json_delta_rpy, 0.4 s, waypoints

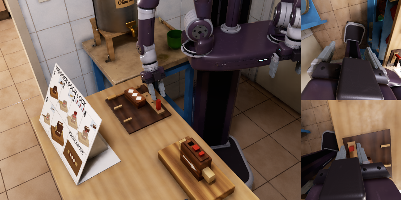R 119 -368 108, 40 15 -91, 36 -93 1, 36. L 266 103 275, 0 0 -100, 0 -100 0, 94. Base. Camera 1125 -513 1012, -73 8 -67, 15 99 -5

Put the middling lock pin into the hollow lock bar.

{"right": {"position": {"x": 1.2, "y": 1.4, "z": -25.4}, "rotation": {"roll": 0.0, "pitch": 0.3, "yaw": -0.5}}, "left": {"position": {"x": 0.4, "y": -0.1, "z": -0.1}}}
